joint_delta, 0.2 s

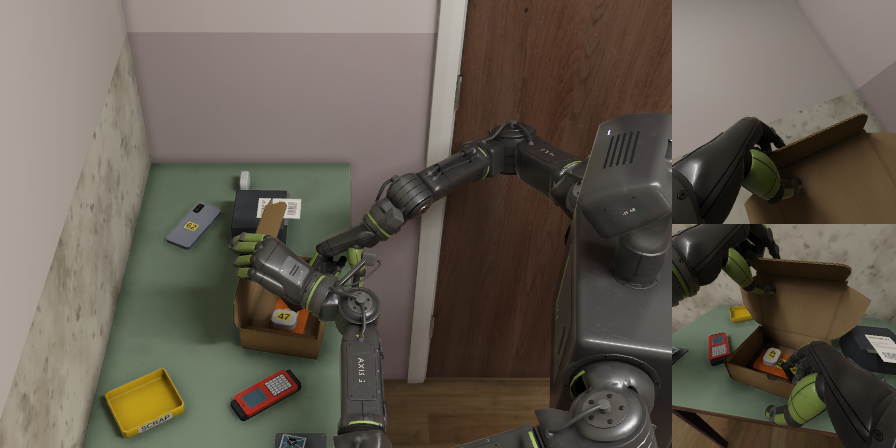R joints 49 58 -54 124 51 -53 73, 474 -123 818, 7 57 -82, 100 1 9, 40, tips 15 9 125, 15 84 126, 6 43 74, -10 40 66, -21 39 60. L joints 68 20 -76 103 -23 -61 93, 606 -54 957, 81 -35 -47, -50 1 -87, 30, tips 17 -13 124, 16 -69 125, 6 -47 71, -10 -41 60, -21 -40 54. Torso joints 262. Base. Camera 262 917 2001, 14 -71 -69, -98 -19 0

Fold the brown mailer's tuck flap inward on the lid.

R492501499497500509502501t500500500i500500500m500500499r500500500l500500501 L460497487473332523566485t499494500i500499500m500502499r499499501l501500500 B500500500
